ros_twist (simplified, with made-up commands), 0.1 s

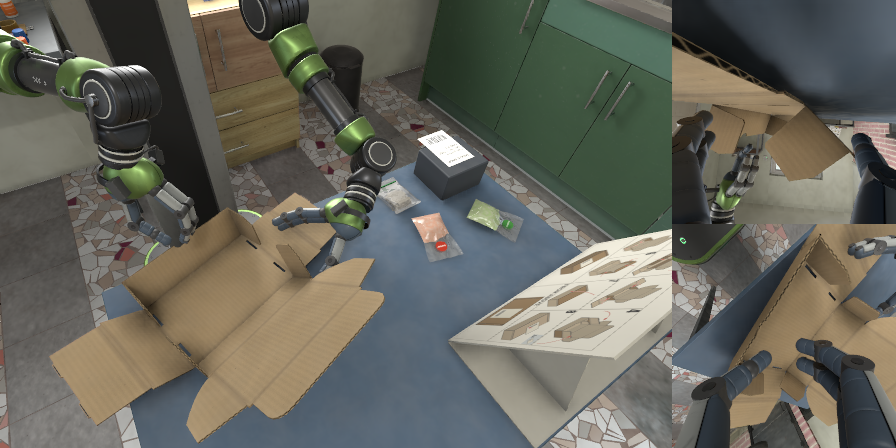R 370 -89 120, 43 19 -88, 45 80 39, 26, tips 0 -22 146, 12 21 146, -12 21 147. L 462 92 46, -6 -90 -44, 100 -7 1, 126, tips 0 83 141, 12 -81 142, -12 -81 142. Base. Camera 852 -83 640, -53 36 -77, 53 85 3

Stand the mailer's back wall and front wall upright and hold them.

right_twist: {linear: {x: -0.038, y: -0.044, z: -0.027}, angular: {x: 0.58, y: 0.18, z: -1.29}}
right_gripper: {position: 0.026}
right_thumb: {thumb_x: 0.000, thumb_y: 0.000, thumb_z: 0.000}
right_index: {index_x: 0.000, index_y: 0.000, index_z: 0.000}
right_middle: {middle_x: 0.000, middle_y: 0.000, middle_z: 0.000}
left_twist: {linear: {x: 0.000, y: 0.000, z: 0.000}, angular: {x: 0.00, y: 0.00, z: 0.00}}
left_gripper: {position: 0.126}
left_thumb: {thumb_x: 0.000, thumb_y: 0.000, thumb_z: 0.000}
left_index: {index_x: 0.000, index_y: 0.000, index_z: 0.000}
left_middle: {middle_x: 0.000, middle_y: 0.000, middle_z: 0.000}
cmd_vel: {linear: {x: 0.000, y: 0.000}, angular: {z: 0.00}}
